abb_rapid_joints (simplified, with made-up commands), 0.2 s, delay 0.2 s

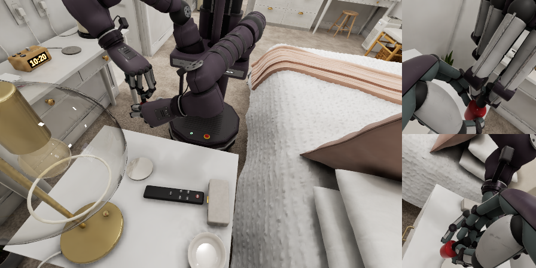R joints 23 49 54 69 -26 65 -55, 697 -133 938, 1 3 -100, 23 97 3, 6, tips 16 30 139, 23 50 140, 5 51 140, -9 36 58, -23 36 52. L joints -7 75 20 31 25 67 -18, 704 -131 887, -56 -62 -55, -75 66 2, 23, tips 14 -20 140, 23 -58 141, 7 -57 140, -9 -35 58, -22 -35 52. Torso joints 427. Camera 1145 123 1298, -67 -8 -74, -21 97 8
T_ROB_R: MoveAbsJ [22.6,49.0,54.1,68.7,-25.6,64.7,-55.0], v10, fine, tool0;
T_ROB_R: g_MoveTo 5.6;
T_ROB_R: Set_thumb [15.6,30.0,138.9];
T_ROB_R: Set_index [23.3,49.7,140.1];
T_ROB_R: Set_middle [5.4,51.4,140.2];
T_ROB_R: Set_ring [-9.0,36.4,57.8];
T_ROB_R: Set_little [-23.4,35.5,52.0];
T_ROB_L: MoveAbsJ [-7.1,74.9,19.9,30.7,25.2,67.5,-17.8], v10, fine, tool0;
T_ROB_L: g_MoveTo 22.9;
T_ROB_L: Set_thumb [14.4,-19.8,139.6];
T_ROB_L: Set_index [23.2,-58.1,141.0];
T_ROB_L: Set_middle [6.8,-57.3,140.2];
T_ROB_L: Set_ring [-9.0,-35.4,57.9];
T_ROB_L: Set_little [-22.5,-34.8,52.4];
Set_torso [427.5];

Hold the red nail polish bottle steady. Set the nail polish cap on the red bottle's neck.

T_ROB_R: MoveAbsJ [9.8,31.1,27.5,93.4,-32.8,29.8,-5.6], v600, fine, tool0;
T_ROB_R: g_MoveTo 0.0;
T_ROB_R: Set_thumb [15.6,49.1,133.0];
T_ROB_R: Set_index [22.0,42.1,137.1];
T_ROB_R: Set_middle [5.4,39.5,134.2];
T_ROB_R: Set_ring [-9.0,36.4,57.9];
T_ROB_R: Set_little [-23.5,35.5,51.9];
T_ROB_L: MoveAbsJ [-7.2,75.1,19.9,30.2,25.1,67.7,-17.6], v10, fine, tool0;
T_ROB_L: g_MoveTo 8.4;
T_ROB_L: Set_thumb [17.9,-49.3,131.3];
T_ROB_L: Set_index [20.6,-42.3,134.6];
T_ROB_L: Set_middle [6.0,-44.3,134.2];
T_ROB_L: Set_ring [-9.0,-35.5,57.8];
T_ROB_L: Set_little [-22.4,-34.3,52.9];
